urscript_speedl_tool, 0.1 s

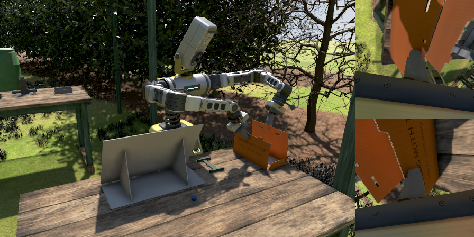R 349 518 1282, 48 83 28, -72 56 -41, 0. L 480 485 1357, -41 88 -23, -76 -48 -44, 0. Base. Camera 647, 0 32 95, 100 -1 0

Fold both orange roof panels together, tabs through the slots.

speedl(in_tool([-0.001, -0.054, 0.088, 0.53, -0.02, 0.01]), a=5) # right
rq_move(255) # right
speedl(in_tool([0.002, 0.055, 0.061, -0.41, -0.02, -0.01]), a=5) # left
rq_move(255) # left
set_base([0.000, 0.000, 0.00])
